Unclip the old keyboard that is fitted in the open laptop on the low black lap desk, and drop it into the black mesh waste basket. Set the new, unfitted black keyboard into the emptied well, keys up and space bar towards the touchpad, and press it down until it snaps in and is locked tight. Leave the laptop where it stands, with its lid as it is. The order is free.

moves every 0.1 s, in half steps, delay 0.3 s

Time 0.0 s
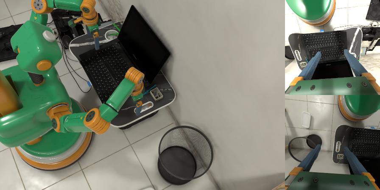C562 R504784388499600500452499588080e471739351 L457787472500600501453499588080e407737480

hold
R500496500 L499496499
R500484500e501486501 L499486499e501486499
R497472500e500470500 L499472501e501470501
R497460500e500460500 L499458501e501460501
R500448500e500456506 L500448500e503456497
R500446500e500456506 L499448499e503456497
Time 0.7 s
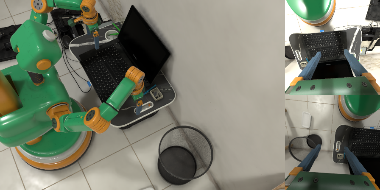C562 R504782388499600500452499588080e471738351 L457785472500600501453499588080e407736479

R497454500e500458503 L499456499e501458499
R497460500e500460500 L499460501e500460500
R500462500e501460501 L499462501e501460501
R500458500e501460501 L500458500e501460501
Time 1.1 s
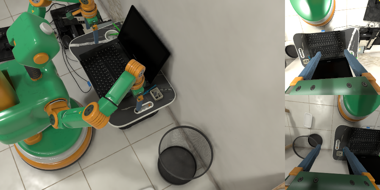C562 R504771388499600501452499588080e471728352 L456774472500600501453499588080e408727479

R499460499e500460500 L499460499e501460501
R499462499e500460500 L499462499e500460500
R497460500e501460501 L499460501e500460500
R497460500e501460501 L499460501e501460501
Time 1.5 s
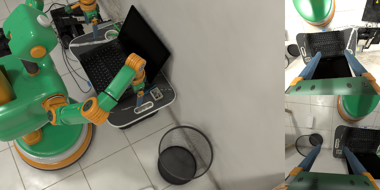C562 R504762388499600500452499588080e471719352 L457765472500600501453499588080e408718479

R500466500e503462497 L499466499e500462503
R500478500e503470497 L499480499e500470503
hold
hold
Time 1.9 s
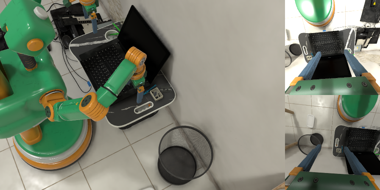C562 R504753388499600500452499588080e471710352 L456756472500600501453499588080e407709479

hold
hold
R496506504501494496460 L501506499503508497460
R494516508500486492460 L504516499504520493460
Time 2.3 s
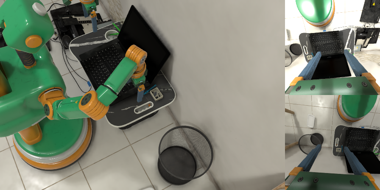C562 R504752388499600500452499588080e471707351 L457755472500600501453499588080e407705480

R490528515502476487460e508520476 L507528499507534490460
R485538522505466482460e513530468 L510538499510546487465
R487544529505458476468e510526470 L514546497513554485500
R488546537503454475500 L516548496516558485500
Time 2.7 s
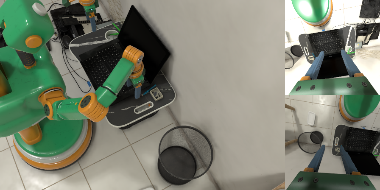C562 R503754389503600501446501584039e471707350 L457757472503600503462498593048e407706481

R492544544505452476500 L517548497519560488500
R498542547506452475500 L517548497520558489500
R505540551506452475500 L517548497523558489500
R509540555505452476500 L520548498524558491500e507512507
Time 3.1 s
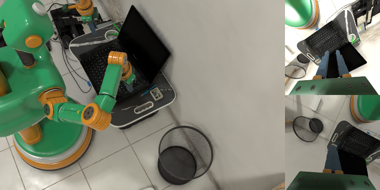C562 R500764397520598507423511563000e473712344 L461768471516598511503489599024e404709485

R513542562505452476500 L530546499526556492500e517510500
R517546567506454475500 L537546501528554492500e528512498
R519550568506454475500 L544546502531554492500e537514495
R517552567505454476500 L547546502533552494500e543516489
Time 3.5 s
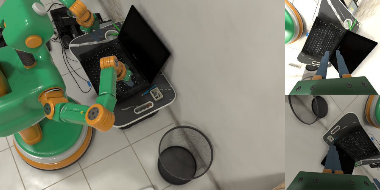C562 R501772406532593519410523537000e476715344 L465777471528595517539473588024e406712487

R513558560505458476500 L544550502535552496500e545522490
R505564551506460477500 L538552499538552496500e545536495
R495572544506460480500e528556517 L531556498538550496500e547544494
R488576537505462479500e527566516 L524560496540548498500e544558497
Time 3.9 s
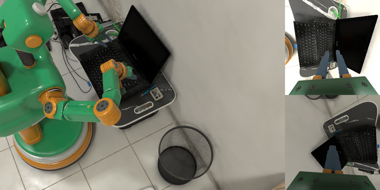C562 R505785423539585536409541503000e481719351 L476789471541587526571451551024e414715486

R481574532505464479500e520568515 L517558495544546499500e540572504
R471570528505462479500 L511556495544544499500e534578498
R460562519505458476500 L501552496545544501500e526576495
R449554513503456475500 L492546497548542504500e516576499
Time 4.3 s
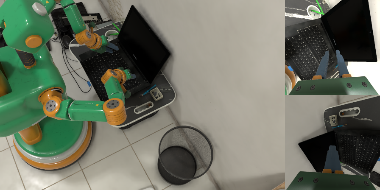C562 R503801432540577550419555479000e487730356 L482802470553578532582443505024e424725484

R438546507503454475500e496566482 L489544494549540505500
R431542503503452475500e492564474 L490542496549538505500e507578487
R429536499505452473500e486558474 L493538496551536507500e497582491
R425532500503452475500e485550479 L493536498552532508500e497572486
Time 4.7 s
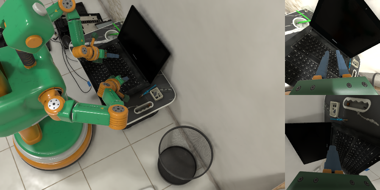C562 R493814436534569564440569458000e489744357 L482813468563567539577451459024e430741484

R429526499503456477500e486540483 L497534497551530507500e496564482
R436522497503460480500e486534483 L497530497547528505500e489558486
R453516498502470484500e489524488 L497522497535522505500e487542490
R470510498502482490500 L499514499521514505500e489526497
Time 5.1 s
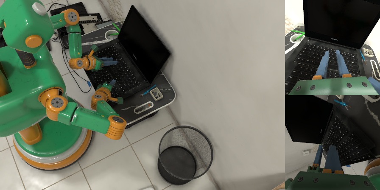C562 R479821436523561576468578446000e486757352 L481821467570556545566475429024e431757480

R486506500501492496500 L499506499511506503500e492514500
hold
L499500501
hold
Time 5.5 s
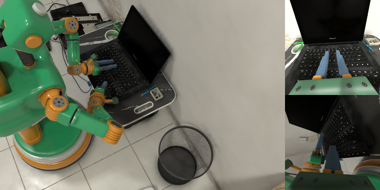C562 R468824435512557581491582444000e484763350 L480826467576546547553500415024e429767478

L500500500
hold
R500502500 L501504501
R500508500 L506510503
R500518500 L511522506499502499500e490516501
R500528503 L515536510e483526500
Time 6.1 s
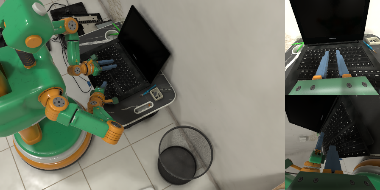C562 R468825435512557581491582444000e484763350 L480827467575546547553500415024e429768478

R501532504 L515542510499502501500e482530495
R501532501499502499500 L513538507e482528493
R500528500 L508528506e485524495
R500522500 L503518503e487516498
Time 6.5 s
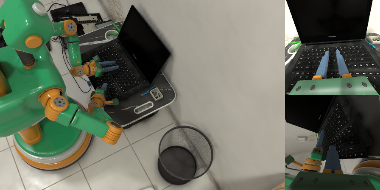C562 R468829436512557582491582444000e483765350 L483833469576545547552500415024e427771477

R500516500 L500508500e492510500
R500508500
hold
hold
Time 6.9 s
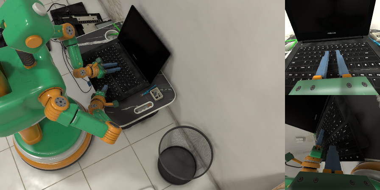C562 R469835436513557581491582444000e481770352 L485838470576546546552500414024e424776476

R500502500
R500504500
R500504500
R497506500
R497506500
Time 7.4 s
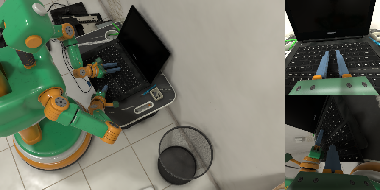C562 R469836436513557581491582443000e481770352 L485838470576546546552500414024e423777476

R500506500
R500506500
R500506500
R500506500
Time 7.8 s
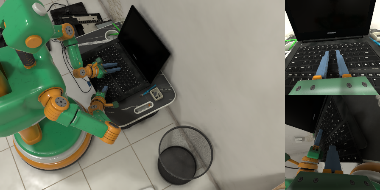C562 R469838436513557581491582443000e481771352 L485838470576546546552500414024e423777476

R500506500
R500500500
hold
R500500500
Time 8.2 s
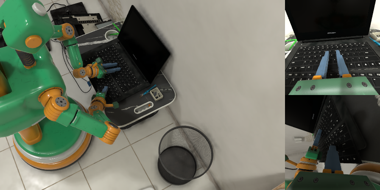C562 R469839436513557581491582444000e480772352 L485838470576546546552500414024e423777476

hold
hold
hold
hold
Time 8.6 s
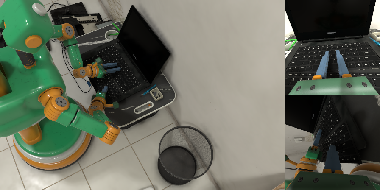C562 R469839436513557581491582443000e480772352 L485838470576546546552500414024e423777476

L499500499
L497502497
L497504497
L499504499
L500504500
L500506500
L500500500
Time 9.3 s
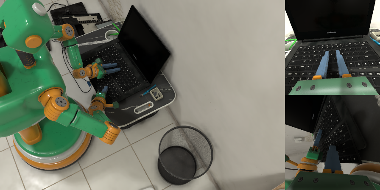C562 R469839436513557581491582443000e480772352 L485839469576546546552500414024e423777476

hold
hold
hold
hold
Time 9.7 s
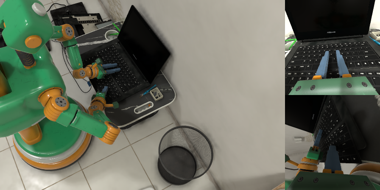C562 R469839436513557581491582443000e480772352 L485839469576546546552500414024e423777476

hold
L499502499
L499506499
hold
L499506501499500501497
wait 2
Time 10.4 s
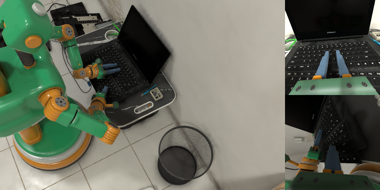C562 R469838436513557581491582443000e480772352 L485839469576545546552500414024e423778475

L499506499499500501497
hold
L499506501499500501497
hold
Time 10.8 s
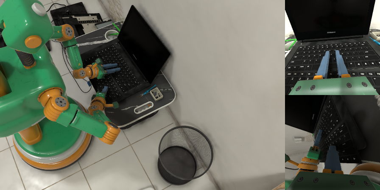C562 R469839436513557581491582443000e480772352 L485839469576545546552500414021e423778475

L499506499
hold
hold
R500502500 L499504499499500501492
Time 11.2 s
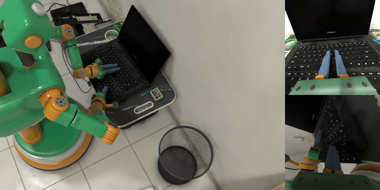C562 R469839436513557581491582443000e480772353 L485839469576545546552500414016e423778475

R500506500 L499504499499500501492
R500508500 L499504501499500501492
R500510500
L499502501
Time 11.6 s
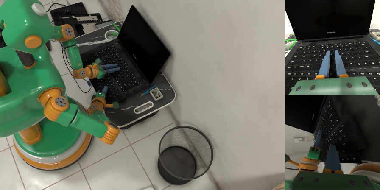C562 R469839436513557581491582444000e480772352 L485839469576545546552500414015e423778475

L499498499
L499496499
L499494499
L499490499
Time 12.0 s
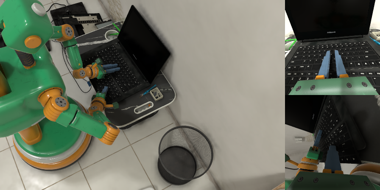C562 R469839436513556582491583444000e480773352 L485839469576545546551500414015e423778476

L499488499
L497490500
hold
hold
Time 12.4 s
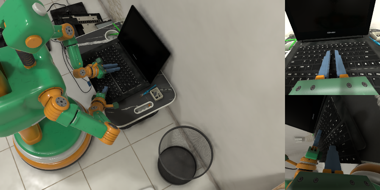C562 R469839436513557582491583444000e480773352 L485838469576546546552500414015e423777476

hold
R500502500 L501498501
R500496500 L504498501
R501484499501500499500 L506494503
R507472496507500499540 L508492503
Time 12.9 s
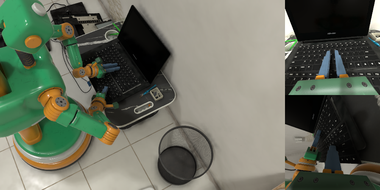C562 R469839436513556582491583444000e480773352 L485837469576546546552500414015e423777477

R517464492517500497540 L510486504
R527462485527500496540 L507480504
R537462478533500494526 L503472503
R542464471537500492500 L500464500
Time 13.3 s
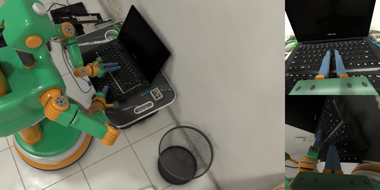C562 R470835435513555582492583446000e480771350 L486837470576546546552500414015e423776477

R540466470538498494500 L496462499
R536464471538498494500 L494458497
R536464474538498494500 L494456497
R533468474534498495500 L493458496
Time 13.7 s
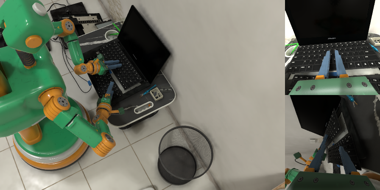C562 R478828431516535592495594466047e475771339 L487831470576546546552500414015e424772480

R523478481524498496500 L493462496
R516486488517500497500 L494468497501500499500
R509492495 L496476499
L497484500
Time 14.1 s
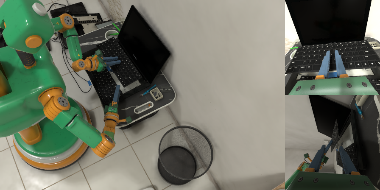C562 R486821426516511598498599489047e475772340 L486822470576546546552500414015e423768483

hold
hold
hold
R500500508501500496500
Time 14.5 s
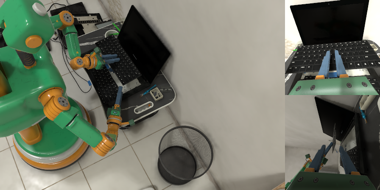C562 R489818423515500599500600500047e475773341 L485816469576546546552500414015e423766484

R501502518503500494500
R505504531504500493500
R508504543504502490500
R508504551503502492500
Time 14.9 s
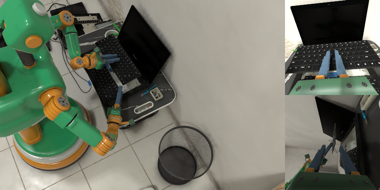C562 R489819425516499599501600501047e475773342 L485816469576546546552500414015e423766484

R508502551503500494500
R509498547500500497500
R506498541
R504498530
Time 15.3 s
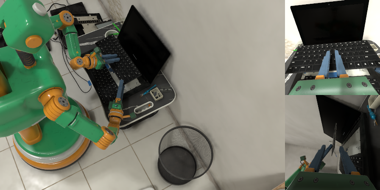C562 R491820433516495599507600504047e475778349 L485816469576546546552500414015e423766484

R501498518
R501498507
R500500503
hold
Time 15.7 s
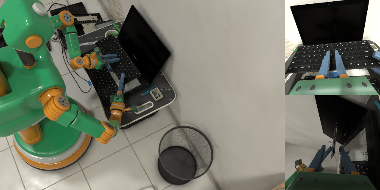C562 R492819442516495599508600504047e475780355 L485816469576546546552500414015e423766484

R500500500500500500460
R499498499500500500460
R499498499500500500460
R500500500500500500474
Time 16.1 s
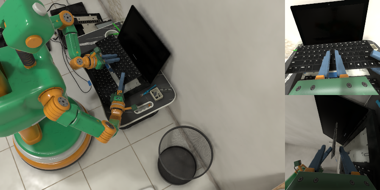C562 R492819443516495599508600504047e475780356 L485816469576546546552500414015e423766484

hold
hold
hold
hold
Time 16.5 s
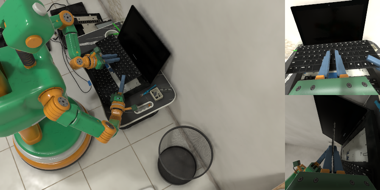C562 R493820443516496599508600503003e475780356 L485815469576545546552500414015e423766484

hold
R497494500
R497492500
R497492500
hold
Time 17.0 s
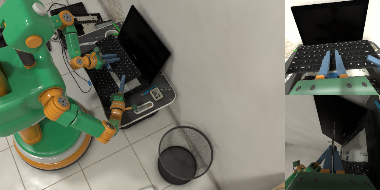C562 R493820443516497599508600502003e476780356 L485815469576545546552500415015e423766484

hold
L500498500500500500500
hold
hold
hold
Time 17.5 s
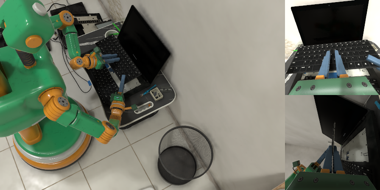C562 R492819443516497599508600502003e476779355 L485815469576545546552500414015e423766484

L497504500500500500515
hold
L500502500
hold
hold
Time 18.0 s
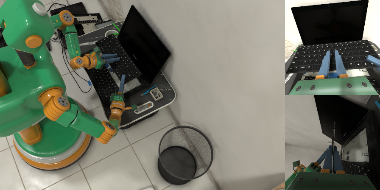C562 R492819443516497599508600502003e476779355 L485815469576545546552500414016e423766484

L494500497
L487496493500500503500
L478490488499500501500
L471482484497498500500
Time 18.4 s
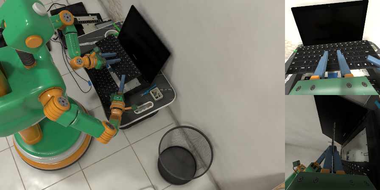C562 R492819443516497599508600502003e476779355 L485815469577545546552500414030e423766484

L476484487497498500500
Re505496509
hold
R502492493499502499500 L489500491492496494500
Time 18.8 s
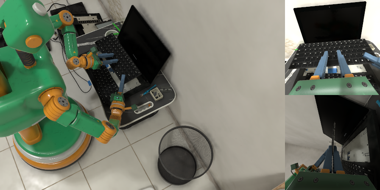C562 R492819443516495599508600504003e476780356 L482813467576546546552499414030e423766485

R507482482496504499500 L474502478482492487500
R515466463489506500500 L467508474472486483500
R524450444482508498500 L467516471465482478500
R530442430477512497500 L468520470461480477500
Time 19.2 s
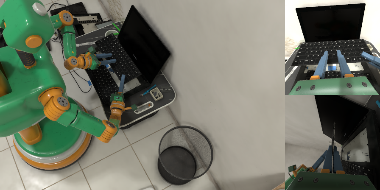C562 R492819443516496599508600503003e477778355 L479812466576546546553497415030e423767484

R535438424475514497500 L468522470461482477500e468548484
R540442420472516497500 L468522470461482477500e452552482
R541446419469518497500 L468522473461482477500e445552481
R537458434475516497500 L474518478468484481500e452540482
